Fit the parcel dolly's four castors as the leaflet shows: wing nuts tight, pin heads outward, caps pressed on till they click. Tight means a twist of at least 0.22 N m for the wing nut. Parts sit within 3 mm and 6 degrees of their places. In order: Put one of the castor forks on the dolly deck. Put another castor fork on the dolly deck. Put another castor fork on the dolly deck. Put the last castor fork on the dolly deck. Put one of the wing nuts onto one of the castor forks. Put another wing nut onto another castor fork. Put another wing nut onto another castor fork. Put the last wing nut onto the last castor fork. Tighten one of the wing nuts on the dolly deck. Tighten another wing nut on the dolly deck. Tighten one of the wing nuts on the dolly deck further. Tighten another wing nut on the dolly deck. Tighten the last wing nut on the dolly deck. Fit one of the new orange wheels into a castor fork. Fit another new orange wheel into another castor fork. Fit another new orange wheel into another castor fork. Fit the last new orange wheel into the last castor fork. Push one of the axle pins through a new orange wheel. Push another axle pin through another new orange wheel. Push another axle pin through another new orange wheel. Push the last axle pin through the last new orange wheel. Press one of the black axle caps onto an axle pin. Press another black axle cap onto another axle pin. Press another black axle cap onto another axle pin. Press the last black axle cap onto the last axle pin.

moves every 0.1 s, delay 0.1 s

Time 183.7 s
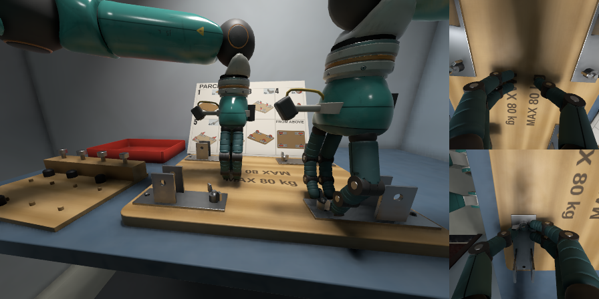C515 R535527296500600500511500599018t500482645i512517647m488517647e608465279 L502528326500600499510501599033t500526645i512476646m488475646e430466310

R500501500500515500500
hold
Ri500498499
hold
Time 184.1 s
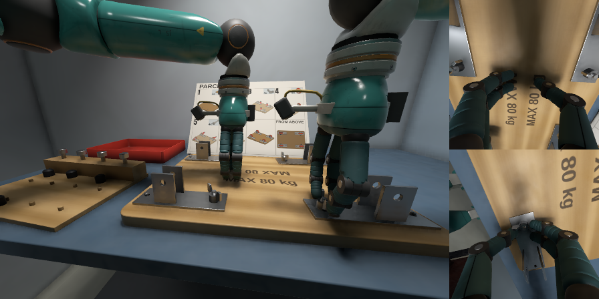C515 R535527295500600501532499595018t500482645i512517647m488517647e608466279 L502528326500600499510501599033t500526645i512476647m488475646e430466310

R501500500499502500500
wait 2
R500500500500502500500 L500507500m500495502
L500505499
R500500496 L499505496
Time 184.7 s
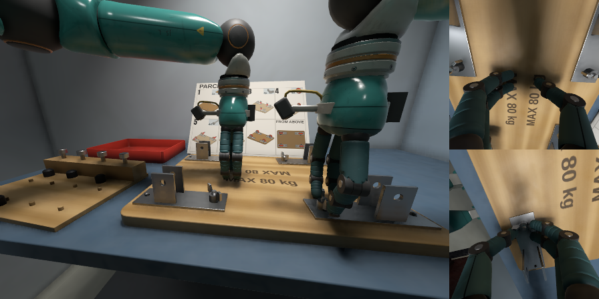C515 R535527295500600500532500595018t500482645i512517647m488517647e608466279 L502528326500600499510501599033t500526645i512476647m488475647e430466310

R500500492t500501500 L499505492t500500501
R499500490t500499500 L499505489
R499500488i500495499 L498505488m500493502
R500500487t500496501i500493498 L498505488
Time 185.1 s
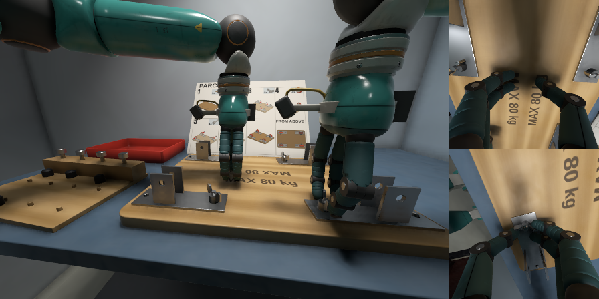C515 R535527293500600501532499595016t500485645i512521647m488517647e608466278 L502528324500600500510500599034t500528646i512477647m488476647e429465310

R500501487t500495501i500491498 L498505489t500497499i500497500m500493502
Ri500488497 L498505493
R502501495t500499500i500487496 Li500496500
Rt500501500i500486496 Lm500492502
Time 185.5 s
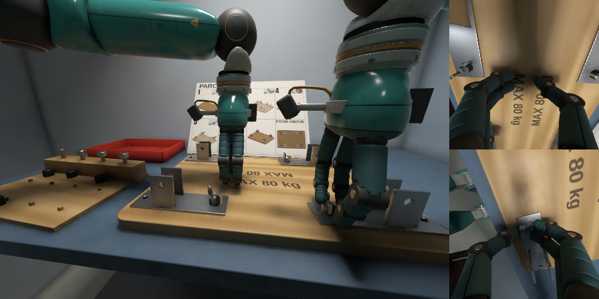C515 R534527290500600501533499595022t500481645i512524648m488517647e608466278 L501528321500600500510500599032t500526646i512476646m488476647e429466310

Ri500485495 L498505499t500501500
Ri500484495 Li500499501
Ri500484495
Ri500484495 Li500500501
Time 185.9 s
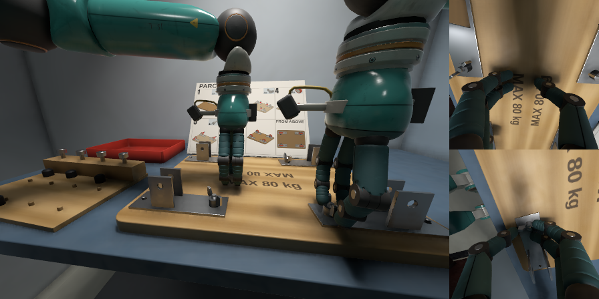C515 R534527290500600501533500594020t500482645i512521647m488517647e608466278 L501528320500600500510500599034t500526646i512474647m488475647e429466310

Ri500484495
Li500502500
R501501497499498500500t500496500i500489495m500505500 Lm500495501
R501501498499489500500t500490500i500494496m500509500
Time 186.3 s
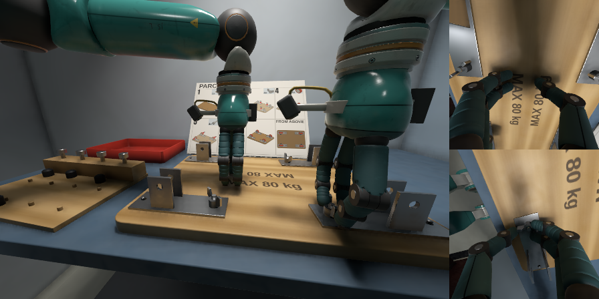C515 R534527290500600501533500594019t500481646i512519647m488517647e608466278 L501528320500600499510501599035t500526646i512473647m488474647e429466310

R501498498500482499500i500495496e500495500 L498503500i500503500
R502483499500486499500t500495500i500496497 L498493500
R504467500i500497497 L498480500i500503500m500496501
R514459504500499499500t500501500i500504501 L500470500i500501500m500501500
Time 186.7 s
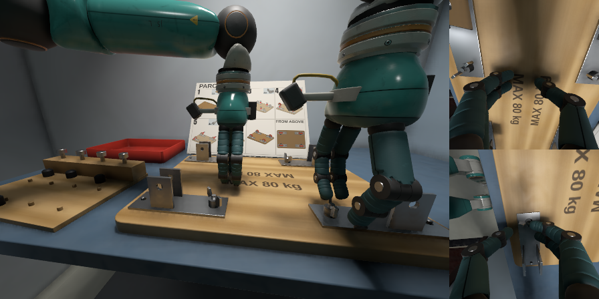C515 R535522290500600500515500599031t500473646i512516644m488525647e608463278 L501526320500600499510501599036t500526646i512476647m488471648e429465310

R527460508499500498500i500508503 L500471500m500504499
R538468512499500498500i500508503 L500482500i500499500m500505499
R545476515499500497500
R549484516499500497500i500503501
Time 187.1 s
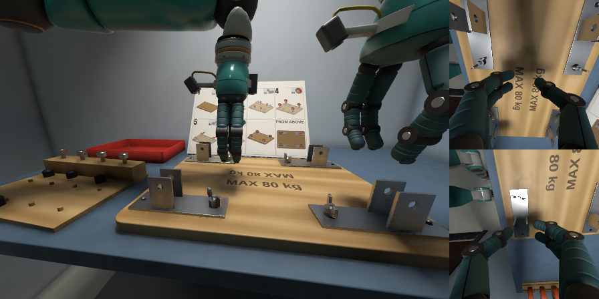C515 R548506294503600500515500599034t500473646i512523646m488526647e615454271 L501516320500600500510500599034t500526646i512476647m488474647e428459309

R551489516500500497500
R552494516500500497500i500501500
R552496516500499497500e515494473
R551499516500499497500
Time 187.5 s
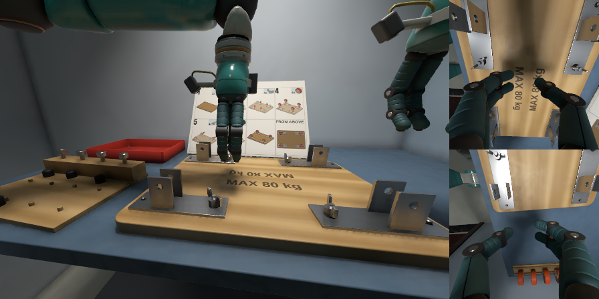C515 R571502301507600499515500599035t500473646i512525647m488526647e624452258 L501516320500600500510500599033t500526646i512475647m488475647e428459309

R551500516500500497500
R552502516500500497500
R552503516500500497500
R551504516500500497500
